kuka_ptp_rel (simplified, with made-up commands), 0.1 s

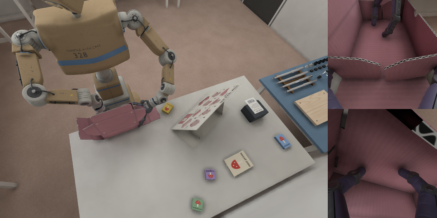R joints 76 8 -108 92 -53 -34 46, 402 -34 19, 36 21 -91, -50 87 1, 60, tips 0 -39 146, 0 37 147. L joints 42 35 -62 68 -51 26 107, 390 113 30, 3 -88 -47, -100 -3 0, 126, tips 0 91 135, 0 -90 135. Torso joints 519. Base. Camera 918 99 1023, -44 20 -88, 37 93 2

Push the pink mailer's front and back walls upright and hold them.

R: GRIP(66.8)
L: PTP_REL {A1 -0.05, A2 -0.13, A3 -0.10, A4 -0.25, A5 0.08, A6 0.06, A7 -0.16}
L: GRIP(126.0)
L: SET_thumb({thumb_x 0.0, thumb_y 1.4, thumb_z -0.5})
L: SET_index({index_x 0.0, index_y -0.9, index_z -0.4})
